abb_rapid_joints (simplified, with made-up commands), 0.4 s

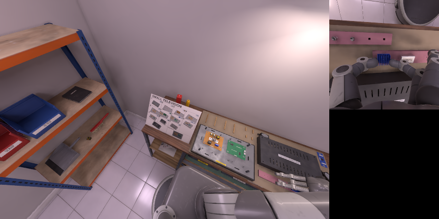R joints 62 64 8 70 -21 62 -163, 426 -529 884, -1 14 -99, -2 99 14, 27, tips 0 -27 158, 30 117 163, 0 23 160, -30 116 164. Torso joints 880. Base. Head 28 52. Camera 7 191 1742, 54 29 -79, 47 -88 0
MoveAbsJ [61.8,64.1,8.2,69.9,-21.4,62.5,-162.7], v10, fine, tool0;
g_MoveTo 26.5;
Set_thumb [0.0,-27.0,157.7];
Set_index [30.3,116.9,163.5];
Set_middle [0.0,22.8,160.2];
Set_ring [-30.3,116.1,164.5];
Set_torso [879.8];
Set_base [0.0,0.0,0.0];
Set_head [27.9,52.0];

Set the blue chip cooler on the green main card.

MoveAbsJ [61.8,62.1,8.3,71.2,-21.3,63.2,-162.4], v50, fine, tool0;
g_MoveTo 11.2;
Set_thumb [0.0,-25.5,157.5];
Set_index [30.3,116.0,164.6];
Set_middle [0.0,19.3,158.8];
Set_ring [-30.3,112.5,166.8];
Set_head [27.8,51.9];
